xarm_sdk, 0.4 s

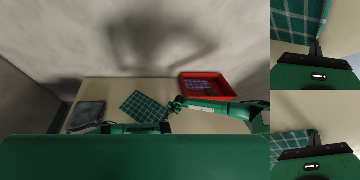R 451 -319 13, 2 3 -100, -61 -79 -4, 3. L 261 -178 13, 1 2 -100, -62 -78 -3, 3. Base. Head 0 54. Camera 125 -3 817, 58 0 -81, 0 -100 0
right.set_servo_cartesian([450.6, -319.4, 13.3, -177.8, 0.4, -37.9])
right.set_gripper_position(20)
left.set_servo_cartesian([260.9, -177.8, 13.3, -178.5, 0.4, -38.5])
left.set_gripper_position(20)
base.move(0.0, 0.0, 0.0)
head.move(0.0, 54.5)

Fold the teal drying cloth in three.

right.set_servo_cartesian([451.2, -318.0, 10.2, -177.9, 0.5, -37.9])
right.set_gripper_position(14)
left.set_servo_cartesian([262.8, -174.9, 9.6, -178.4, 0.6, -38.4])
left.set_gripper_position(0)
base.move(0.1, -0.1, 0.0)
head.move(-0.1, 54.5)
